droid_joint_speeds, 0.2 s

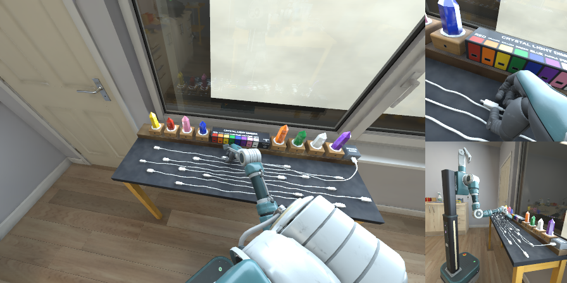R joints -6 13 27 100 21 -57 28, 478 -392 12, 31 31 -90, 70 -71 0, 7, tips 18 31 106, 18 62 108, 6 44 75, -10 40 66, -22 39 60. Torso joints 774. Base. Head -35 48. Camera 116 -49 694, 55 -38 -75, -57 -82 0

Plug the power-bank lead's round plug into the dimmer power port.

[0.03, -0.03, 0.01, -0.06, -0.06, 0.04, 0.02, 0.93, 0.000, 0.000, 0.000, 0.000, 0.000, 0.000, 0.000, 0.000, 0.000, 0.000, 0.000, 0.000, 0.000, 0.000, 0.000, 0.000, 0.000, 0.000, 0.00, 0.00, 0.00]
